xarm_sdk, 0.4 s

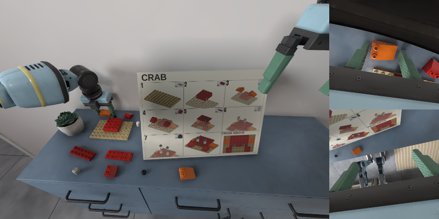R 458 -242 307, 0 0 -100, 0 -100 0, 110. L 661 314 15, 15 1 -99, 4 -100 0, 61. Base. Camera 243 4 436, 73 4 -68, 5 -100 0
right.set_servo_cartesian([457.8, -241.7, 306.8, -180.0, 0.0, 0.0])
right.set_gripper_position(850)
left.set_servo_cartesian([660.7, 313.5, 15.1, -180.0, -8.7, 2.1])
left.set_gripper_position(475)
base.move(0.0, 0.0, 0.0)

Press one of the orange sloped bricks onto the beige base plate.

right.set_servo_cartesian([457.9, -241.7, 306.7, -180.0, 0.0, 0.0])
left.set_servo_cartesian([660.7, 313.6, 15.0, -180.0, -8.7, 2.1])
left.set_gripper_position(259)
base.move(-0.1, 0.0, 0.0)
